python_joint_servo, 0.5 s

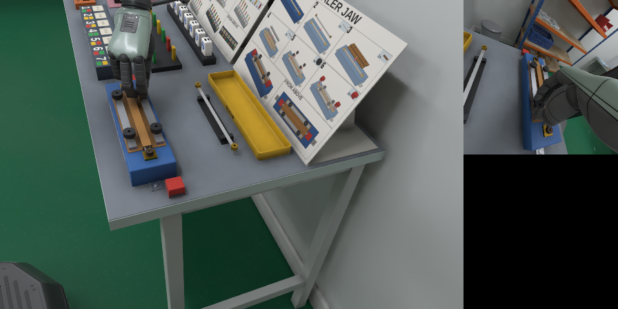R joints -13 37 42 -23 -108 141, 606 28 874, 0 0 -100, -63 -78 0, 14, tips 20 40 148, 31 73 150, 8 73 150, -14 50 72. Torso joints 791. Base. Camera 375 -690 1361, 42 61 -68, 86 -51 7
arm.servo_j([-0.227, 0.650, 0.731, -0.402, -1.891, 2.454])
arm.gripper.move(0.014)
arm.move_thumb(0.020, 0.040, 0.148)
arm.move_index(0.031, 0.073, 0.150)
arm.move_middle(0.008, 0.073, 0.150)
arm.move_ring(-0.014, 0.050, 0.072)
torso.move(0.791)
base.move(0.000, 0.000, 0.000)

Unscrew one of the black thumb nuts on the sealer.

arm.servo_j([-0.265, 0.515, 0.974, -0.531, -1.856, 2.141])
arm.gripper.move(0.000)
arm.move_thumb(0.021, 0.053, 0.144)
arm.move_index(0.029, 0.065, 0.148)
arm.move_middle(0.008, 0.065, 0.146)
arm.move_ring(-0.014, 0.051, 0.067)
